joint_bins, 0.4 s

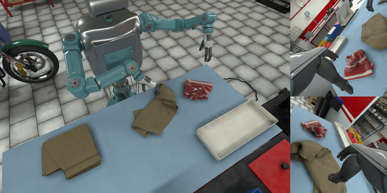R joints 86 16 -83 109 54 -72 50, 445 65 191, 0 1 -100, 72 69 0, 61, tips 15 9 124, 21 85 125, 4 85 125. L joints -7 65 47 106 85 -90 -19, 381 514 253, 0 0 -100, -94 34 0, 96, tips 15 12 123, 21 -106 124, 4 -106 125. Torso joints 308. Base. Camera 964 -230 956, -53 26 -81, 47 88 -2

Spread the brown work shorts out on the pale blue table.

124 163 135 132 126 127 130 163 128 128 128 128 128 128 128 128 128 128 128 128 128 128 128 128 255 128 128 128 128 128 128 128 128 128 128 128 128 128
